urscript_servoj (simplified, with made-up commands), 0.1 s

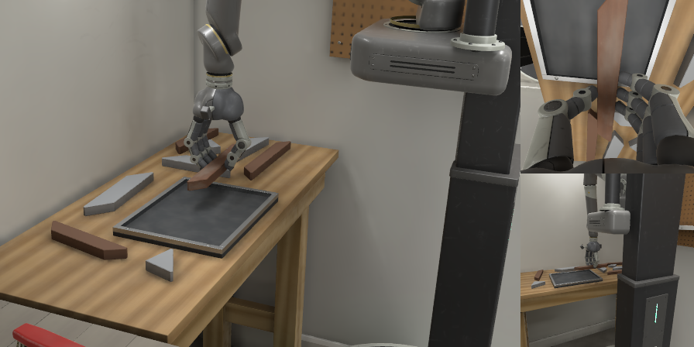R joints -12 53 -13 119 45 16 -50, 493 1 82, 0 0 -100, 100 5 0, 29, tips 0 -27 175, 30 25 178, 0 25 178, -30 25 178. Torso joints 884. Camera -153 1428 639, 33 -87 -35, -93 -36 3
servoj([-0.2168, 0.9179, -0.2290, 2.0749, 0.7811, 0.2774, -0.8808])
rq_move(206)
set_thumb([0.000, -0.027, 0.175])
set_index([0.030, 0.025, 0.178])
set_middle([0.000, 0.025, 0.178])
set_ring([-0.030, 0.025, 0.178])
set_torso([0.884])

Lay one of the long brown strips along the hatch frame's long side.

servoj([-0.3838, 0.9508, -0.2934, 1.9914, 0.7613, 0.3726, -0.7402])
rq_move(230)
set_thumb([0.000, -0.011, 0.169])
set_index([0.030, 0.016, 0.175])
set_middle([0.000, 0.016, 0.175])
set_ring([-0.030, 0.016, 0.175])
